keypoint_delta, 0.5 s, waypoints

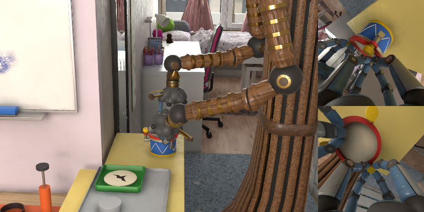R 65 716 1853, 0 100 -1, 30 1 95, 20, tips 0 -20 177, 20 0 176, 0 20 176, -19 0 176. L 6 709 1737, -26 56 78, 17 83 -53, 12, tips 0 16 179, 16 0 178, 0 -16 179, -16 0 179. Camera 829, 0 32 95, 100 0 0

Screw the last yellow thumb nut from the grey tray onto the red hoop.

R500499499485501504515501499t500499500i501500500m500501500r499500500 L500501500501503497500496502t500505503i501500501m500500500r500500500
